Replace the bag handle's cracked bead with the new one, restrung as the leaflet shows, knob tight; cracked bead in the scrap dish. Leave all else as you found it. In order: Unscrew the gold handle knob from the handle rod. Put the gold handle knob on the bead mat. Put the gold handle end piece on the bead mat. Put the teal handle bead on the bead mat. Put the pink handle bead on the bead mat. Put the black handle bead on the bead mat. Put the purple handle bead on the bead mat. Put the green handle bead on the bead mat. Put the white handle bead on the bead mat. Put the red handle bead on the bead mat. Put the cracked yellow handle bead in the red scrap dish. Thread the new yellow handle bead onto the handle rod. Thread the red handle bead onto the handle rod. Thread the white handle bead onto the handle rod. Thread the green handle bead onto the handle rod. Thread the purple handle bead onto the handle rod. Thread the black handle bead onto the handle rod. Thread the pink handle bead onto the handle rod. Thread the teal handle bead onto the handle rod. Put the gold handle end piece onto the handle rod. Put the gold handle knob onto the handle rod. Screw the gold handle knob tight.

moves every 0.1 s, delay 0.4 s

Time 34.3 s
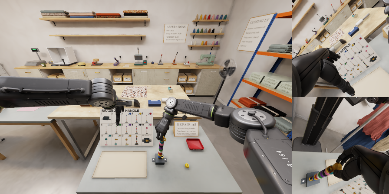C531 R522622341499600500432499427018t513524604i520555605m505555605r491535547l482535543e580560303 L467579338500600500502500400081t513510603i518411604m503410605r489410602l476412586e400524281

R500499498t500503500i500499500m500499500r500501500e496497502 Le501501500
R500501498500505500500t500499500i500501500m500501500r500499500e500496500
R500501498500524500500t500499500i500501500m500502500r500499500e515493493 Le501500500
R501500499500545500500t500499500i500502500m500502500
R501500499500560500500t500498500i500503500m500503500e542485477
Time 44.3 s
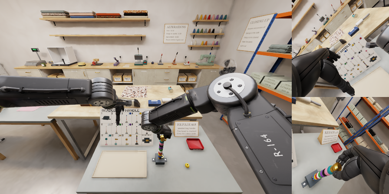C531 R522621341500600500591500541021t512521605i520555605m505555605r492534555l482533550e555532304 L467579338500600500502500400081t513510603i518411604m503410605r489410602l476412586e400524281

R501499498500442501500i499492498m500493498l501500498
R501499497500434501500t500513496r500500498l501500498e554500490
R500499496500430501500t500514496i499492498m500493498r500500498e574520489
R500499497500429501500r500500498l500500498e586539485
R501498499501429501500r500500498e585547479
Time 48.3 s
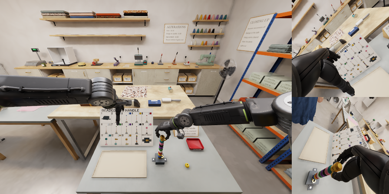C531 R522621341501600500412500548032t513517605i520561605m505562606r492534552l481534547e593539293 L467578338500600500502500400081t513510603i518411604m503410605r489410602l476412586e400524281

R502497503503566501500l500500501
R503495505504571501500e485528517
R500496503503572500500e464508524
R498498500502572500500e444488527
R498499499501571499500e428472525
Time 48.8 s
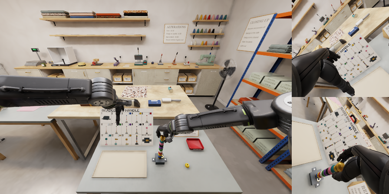C531 R522622340501600497448503585032t513517605i520561605m505562606r492534555l482533550e593539293 L467578338500600500502500400081t513510603i518411604m503410605r489410602l476412586e400524281

R499499498501571498500e418463519
R501498499500571497500e414462511
R501497499500567498500e423472505
R500496499501548498500
hold
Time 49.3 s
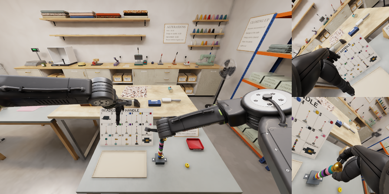C531 R522622341498600499543502590032t513517605i520561605m505562606r492534556l482533550e580542301 L467578338500600500502500400081t513510603i518411604m503410605r489410602l476412586e400524281

hold
R501499499500503500500
hold
Rt500501500m500499500
Rt500505500i500495500m500494500
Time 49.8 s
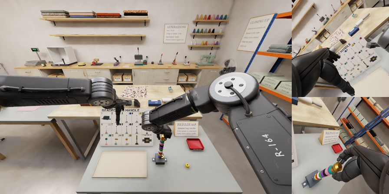C531 R522621341500600500591500540032t513517605i520561605m505562606r492534556l482533550e555532304 L467578338500600500502500400081t513510603i518411604m503410605r489410602l476412586e401524281

R500500499500499500500
Rt500505500i500495500m500494500
Rt500505500i500495500m500494500
R501499499500499500500t500500499i500497500m500497500
Rt500506498i499498499m500497498r500500499l500500499
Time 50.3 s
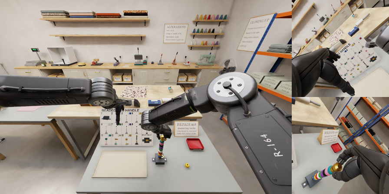C531 R522621341500600500592500540026t513520605i520559605m505559606r492534556l482533550e554532304 L467578338500600500502500400081t513510603i518411604m503410605r489410602l476412586e400524281

R501499499500486500500t501512496i499496498m500495497r500500497l500500498
R501499499500466500500t501516496i499495498m500494497l501500498e515489495
R501499498500448500500l501501498
R501499497500436500500i499494498m500493497r500500498l501501498e545493490
R500499497499431501500r500500498l500500498e568513490
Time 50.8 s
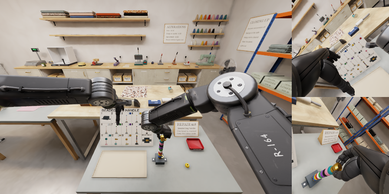C531 R522621341500600500591500542020t513522604i520555605m505555606r492534555l482533550e554532304 L467578338500600500502500400081t513510603i518411604m503410605r489410602l476412586e400524281

R500498497500429501500r500500498l500500498e583534487
R501498498500429501500e588546481
R502498499501430501500r500500498l500500498e578545476
R503498499502431501500e562536474
R502498499501432501500t499514496r500500498l500501498e541521479
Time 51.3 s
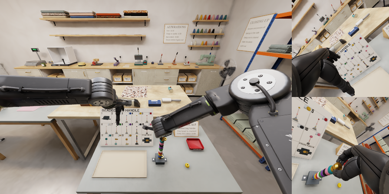C531 R522621341500600499538501593019t513524604i520555605m506555605r492534551l482533546e567529301 L467578338500600500502500400081t513510603i518411604m503410605r489410602l476412586e400524281

R502498499501436502500
R501498501502443502500e512509493
R500497503502449503500i500494499r499501499l500501499e512527496
R500498503501449502500
R500498501500442502500
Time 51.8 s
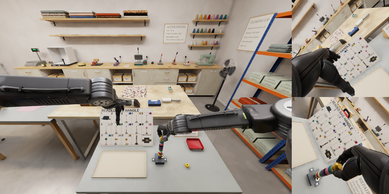C531 R522621340502600498445503584019t513524604i519555605m506554605r492534549l482534544e594544293 L467578338500600500502500400081t513510603i518411604m503410605r489410602l476412586e400524281

R500497499499435503500
R499497498499430503500r500501499
R498497498499429503500e460525526
R497498497499428502500e447507531
R497497497499438502500e447490529
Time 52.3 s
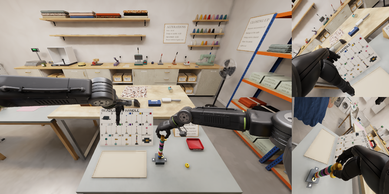C531 R523621341503600500402503522018t513524604i520554605m506555605r491535547l482535543e599553292 L467579338500600500502500400081t513510603i518411604m503410605r489410602l476412586e400524281

R498497498499459501500
hold
hold
hold
hold
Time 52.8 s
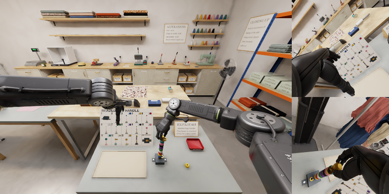C531 R522621341500600500425500434018t513524604i520554605m506555605r491536547l482535542e584561301 L467579338500600500502500400081t513510603i518411604m503410605r489410602l476412586e400524281

hold
R500499498t500511497i499495499m499494498e496496501 Le501501500
R500500498500503500500t500504499i500498499m500498499e499495500
R500500498500522500500t500499500i500501500m500501500e514493494
R501500499500543500500t500499500
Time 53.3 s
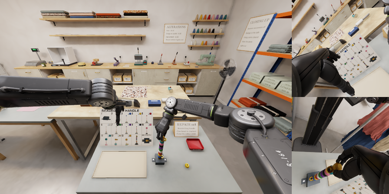C531 R522621341500600500432499427018t513524604i520555605m506555605r491536547l482535542e579559303 L467579338500600500502500400081t513510603i518411604m503410605r489410602l476412586e400524281

R501500499500560500500t500498500i500502500m500502500e541485478
R501499499500567500500t500498500i500503500m500502500
R501499498500568501500t500495500i500505500m500505500r500500501l500500501
R500498498501566501500t500496500r500500503l500499503e522467480
R499498498501556502500r500499503l501497503
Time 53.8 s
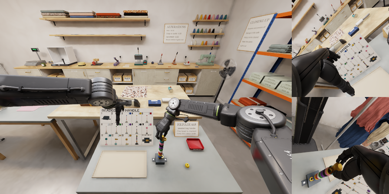C531 R522621341501600500415500447022t513522604i521556605m506556605r491536547l482535542e583557302 L467578338500600500502500400081t513510603i518411604m503410605r489410602l476412586e400523280

R497497497501543503500i499501500r500499505l500499503
R497498497500533502500e480457500
R499498498500527501500r500500503l500500501e471456502
R500499498500525500500l500500501e477468502
R500500496499528500500r500500502l500500501e499497500 Le499504502
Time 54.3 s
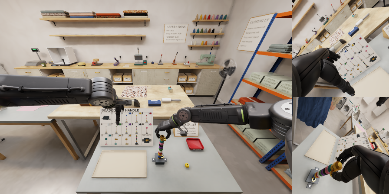C531 R522621342501600500407501538032t512517604i520561605m506561606r492534550l482533546e594541293 L467578338500600500502500400081t513510603i518411604m503410605r489410602l476412586e400523281

R498500496499541500500l500500501e523537499
R500499499501556500500l500500501e524553503
R502496504503568500500r500500501l501500501
R503495505504572501500l501500501e482525518
R500497502503572501500l500500501e463508524
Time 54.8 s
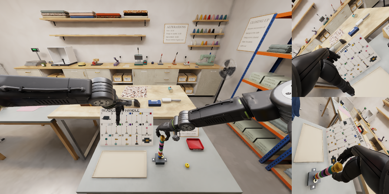C531 R522622340501600498425502567032t512517604i520561605m506562606r492534554l481533547e589531293 L467579338500600500502500400081t513510603i518411604m503410605r489410602l476412586e401523281

R498498500502571500500l500500501e442489527
R498499498501571499500e428471524
R499499498500571498500e416462518
R501498498500572497500e413462510
R501497499500565497500e425472504
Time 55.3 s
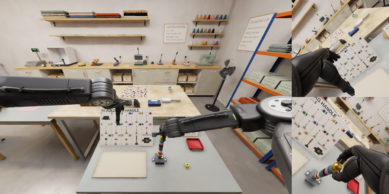C531 R522621341499600498507502600032t513517604i520561605m506562606r492534555l482533549e589545297 L467578338500600500502500400081t513510603i518411604m503410605r489410602l476412586e400524281

R500496499501546498500
hold
hold
hold
hold
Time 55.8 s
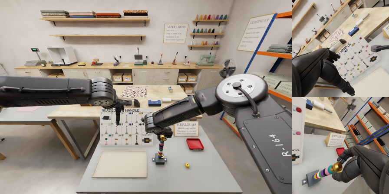C531 R522622341499600499585501552032t513517604i520561605m506562606r492534555l482533549e560533304 L467578338500600500502500400081t513510603i518411604m503410605r489410602l476412586e400524281

R501499499500499500500t500501500i500499500m500498500l500499501
R500499499500498500500t500507500i500494500m500494500
Rt500510500i500490500
Rt500504500i500495500m500494500
R501500499t500499500i500499500
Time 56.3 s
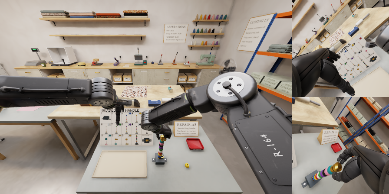C531 R522621341500600500592500540032t513517604i520561605m506562606r492534555l482533549e554532304 L467578338500600500502500400081t513510603i518411604m503410605r489410602l476412586e400524281

R501500499500496500500t501505499i500498499m500497499l501500499
R501500499500479500500t501512497i499495499m499496498r500500497l501500498
R501499499500459500500m500497498
R501499498500442500500t500511497i499494498m500495498l501500498e539494492
R501499498500434500500t500512497i499493498m500494498r500500498l501500498e559505491
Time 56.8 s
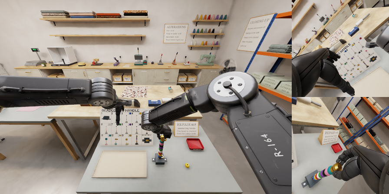C531 R522621341500600500591500541022t512521605i520555605m506555606r492534555l482532550e554531304 L467579338500600500502500400081t513510603i518411604m503410605r489410602l476412586e400524281

R500499497500430501500t500513496i499492498r500500498e576524489
R500499498500429501500t500515496m500493498r500500498l500500498e586540484
R501499498501429501500r500500498l500500498e583546478
R503498499501430501500r500500498e570540474
R503499499501432501500r500500498l500501498e550526476
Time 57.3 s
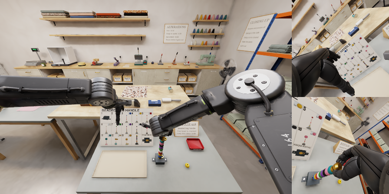C531 R522621341500600499549501587019t513523604i520555605m505555605r492534552l483532547e565529302 L467578338500600500502500400081t513510603i518411604m503410605r489410602l476412586e400524281

R502499499501435501500e530510482
R501499500501440502500e514501490
R500498502502446502500r500501499l500501499e510511495
R500498503502450503500e512533497
R500498503501447502500
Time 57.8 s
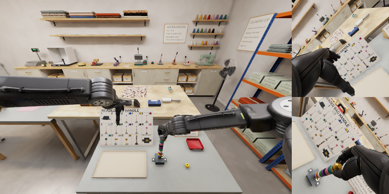C531 R522621340502600498447503585018t513524604i520555605m506555605r492534549l482533544e595544293 L467578338500600500502500400081t513510603i518411604m503410605r489410602l476412586e400524281

R501498500500440502500
R500498498499434502500t499515495r499501499l500501500
R499498497499430503500
R498498498498429503500e455520528
R497498498498429502500e444499532
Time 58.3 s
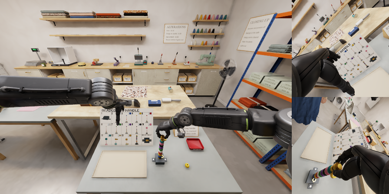C531 R522621341503600500406502533018t513524605i520555605m506555605r492535548l482534543e599551291 L467578338500600500502500400081t513510603i518411604m503410605r489410602l476412586e400524281

R497498498499444501500e448486526 Le501502501
R498497498500466500500
R500497499500485500500
hold
hold
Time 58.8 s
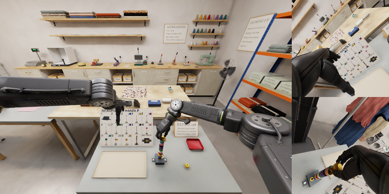C531 R522621341500600500418500442018t512524604i520555605m506555606r491536547l482535543e587562300 L467579338500600500502500400081t513510603i518411604m503410605r489410602l476412586e400524281

hold
hold
R499499498t500510497i500495498m500495498
R500500498500503500500t500502500i500499500m500499500
R500500498500521500500t500499500i500501500m500501500
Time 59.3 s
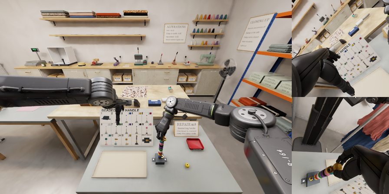C531 R522620341499600500432500427018t512524604i520555606m506555606r491536547l482535543e579558303 L467578338500600500502500400081t513510603i518411604m503410605r489410602l476412586e400524281

R501500499500543499500t500499500i499502500m500502500e531493485
R501500499500560499500t500499500i499502500m500502500
R501500498500567500500t500498500i500503500m500503500e541479475
R500499498500567502500t500495500i500505500m500505500r500500501l500500501
R500499498501565502500r500499504l500500503
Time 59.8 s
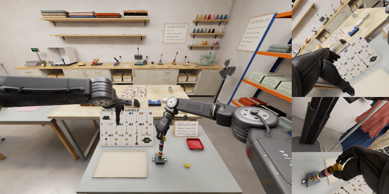C531 R522621341500600500424500435022t512522605i520556606m506556606r491536547l482535543e581558303 L467578338500600500502500400081t513510603i518411604m503410605r489410602l476412586e400524281

R499498498501555502500m500502499r500499503l500499503
R498498498501543502500t501499500r500499505l501497503e495460494
R498498498500533502500r500499504l501498503
R499498498500528502500r500499504
R500499497500526501500r500500502l500500502e473461502
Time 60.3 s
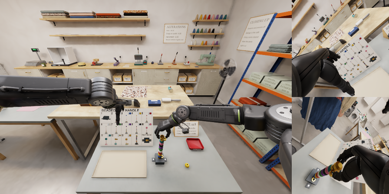C531 R522621342502600500402502518032t512517605i520561606m506562606r491535550l481535545e594549294 L467578338500600500502500400081t513510603i518411604m503410605r489410602l476412586e400524281

R500499495499528500500e492488500
R498500495499540500500r500500501l500500501e520531499
R500499499500554500500e526552502
R502497504503566500500
R503495505504571500500e484529518
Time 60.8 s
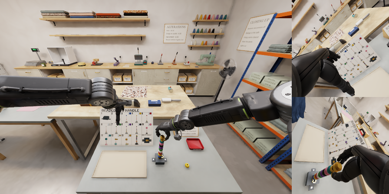C531 R522621341501600499422501563032t513517605i520562606m506562605r491534555l482533549e588531293 L467579338500600500502500400081t513510603i518411604m503410605r489410602l476412586e400524281

R500496503503572500500e464509524
R498498500502571500500e445488526
R498499498501571499500e428472524
R499499498501571498500e418463518
R501498499501572498500e416465511
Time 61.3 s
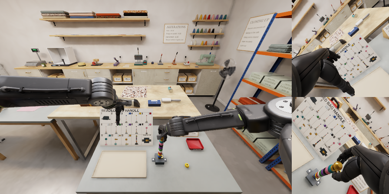C531 R522621341500600498495502600032t513517605i520562606m506562605r491534556l482533550e589545297 L467578338500600500502500400081t513510603i518411604m503410605r489410602l476412586e399524281

R501497499501567498500e424473505
R500497499500548498500
hold
hold
R501499498500503500500
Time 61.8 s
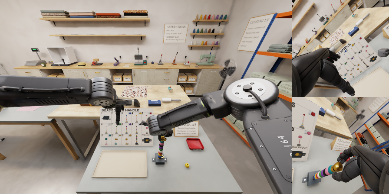C531 R522621341499600499574501567032t513517605i520562606m506562605r491534556l482533550e567535303 L467578338500600500502500400081t513510603i518411604m503410605r489410602l476412586e400524281

hold
hold
Rt500501500i500499500
R501499499500499500500t500505500i500494500m500494500
R501499500500498500500t500505500m500490500
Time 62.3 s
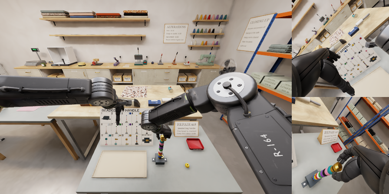C531 R522621341500600500592500540032t513517605i520562606m506562605r491534556l482533550e554532304 L467578338500600500502500400081t513510603i518411604m503410605r489410602l476412586e400524281

Rt500505500i500494500m500495500
Rt500505500i500494500m500495500
Rt500503499i500498499m499499499
R500500499500496500500t500509497i500496498m499496498r500500498l501500499e498497499
R500499499500479500500t501515496i499494498m499494497l501500498
R501499499500458500500t501514496m500493497r500500497
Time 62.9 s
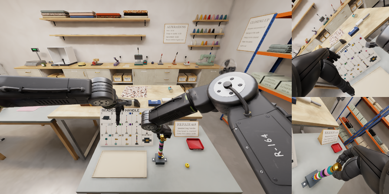C531 R522621341500600500591500541022t513521605i520556606m506555605r491534556l482533550e554532304 L467578338500600500502500400081t513510603i518411604m503410605r489410602l476412586e400524281

R501498498500440500500t501514496i499493498l501500498e542493492
R501498497500431501500i499492498m500493498r500500498l501500498e562506491
R500498497500428501500t500513496r500500498e580524488
R500498497500427501500r500500498l500500498e587540483
R501498498501427501500e583545477
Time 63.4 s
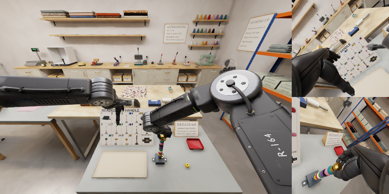C531 R522621341500600500582500557019t514523604i520555605m505554605r491534554l482533548e556530303 L467579338500600500502500400081t513510603i518411604m503410605r489410602l476412586e400524281

R502498499502428501500t499514496r500500498l500500498e570540474
R503498499502432501500e550527476
R502498499501437502500
R501498500501443502500r500501498l500501499e513503491
R500497502501447502500e510516496
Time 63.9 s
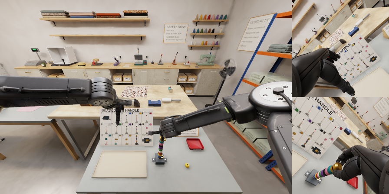C531 R521621341501600498498502600018t513523604i520554605m505554605r492533551l482533545e584538298 L467578338500600500502500400081t513510603i518411604m503410605r489410602l476412586e400524281

R500497503502450502500e512538498
R500495502501458503500
R500493499500472503500e508532498
R500491498e502516500
hold
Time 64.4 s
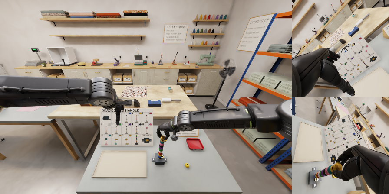C531 R522621341503600499418503557018t512523604i520554605m505554605r492534548l482534543e598547291 L467578338500600500502500400081t513510603i518411604m503410605r489410602l476412586e400524281

hold
hold
hold
hold
R500499499
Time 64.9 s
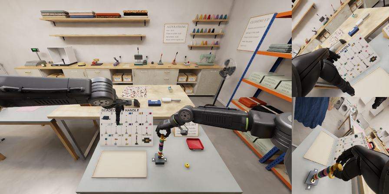C531 R522618341500600500404500529018t512523604i520554605m505554605r492534548l482534543e600554291 L467578338500600500502500400081t513510603i518411604m503410605r489410602l476412586e400524281

hold
hold
R499499499
hold
R499499499
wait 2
R490492496500501500500t502513497m500492497r500501499l500501500
R478487493500503500500
R459488489500506500500
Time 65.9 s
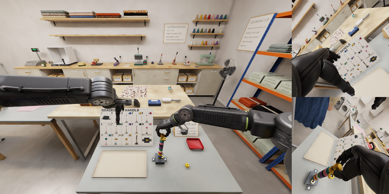C531 R522618341500600500404500529018t512523604i520554605m505554605r492534548l482534543e600554291 L467578338500600500502500400081t513510603i518411604m503410605r489410602l476412586e400524281

R443495486501508500500e464482523
R434506484501509500500t500515496m500493497r500501500e452483528
R432517483500510501500e445489529
R436530483500511501500e445503527
R441540484500511501500
R445548485501511501500
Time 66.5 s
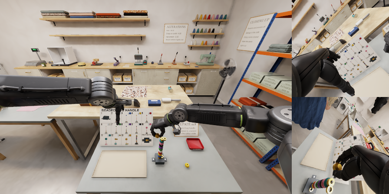C531 R509615338501600500406501535018t513523605i520554605m505553605r492535547l482535543e590549297 L467578338500600500502500400081t513510603i518411604m503410605r489410602l476412586e400524281

R448552486501511501500
R449554486501511501500
R449554486501511501500
R450554486501511501500e448555500
R450554486501511501500
